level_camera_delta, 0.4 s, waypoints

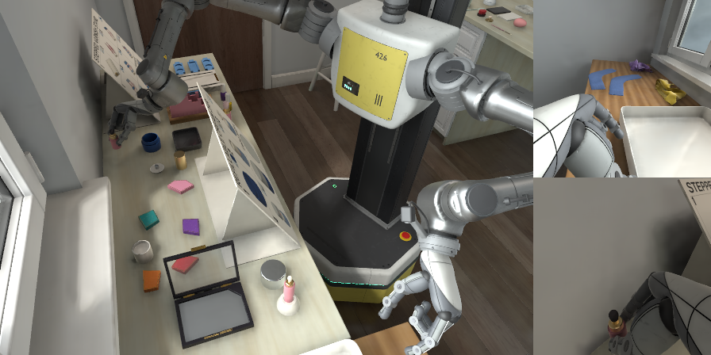R -451 720 922, -42 73 -54, -79 0 61, 9, tips 16 33 134, 17 67 135, 7 49 68, -11 47 60. L 221 650 303, -60 75 -28, -42 0 91, 35, tips 13 -15 134, 16 -86 135, 7 -47 80, -11 -44 71. Base. Camera 1558, 0 69 72, 100 0 0

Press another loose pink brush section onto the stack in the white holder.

R531429360507493498491t505540480i508460478m500499500r500499500 L500500500500500500499t500500500m500500500r500500499 B500500500
